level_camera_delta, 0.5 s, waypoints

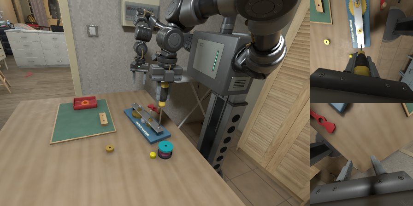R -74 352 940, 0 100 0, -100 0 7, 54. L 52 255 536, 0 100 0, 97 0 25, 29. Base. Camera 462, 4 47 88, 100 -8 0

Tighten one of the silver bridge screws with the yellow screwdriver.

R500500500 L500510501500484499472 B500500500
